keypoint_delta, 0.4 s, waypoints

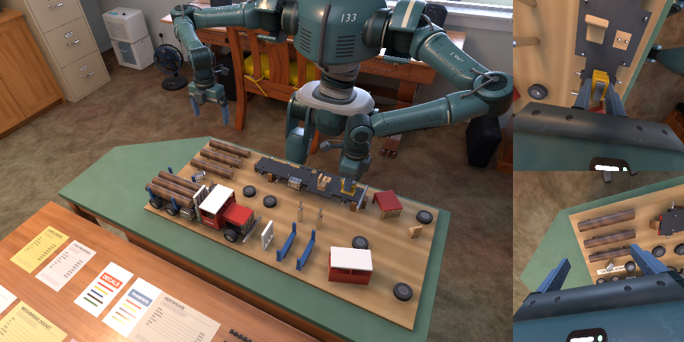R -196 657 959, 0 100 0, 87 0 -49, 110. L 235 756 710, -1 100 0, 49 0 87, 25. Base. Camera 845, -4 69 72, 100 6 0

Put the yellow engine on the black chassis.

R500500500 L499502500496499489508499511 B500500500
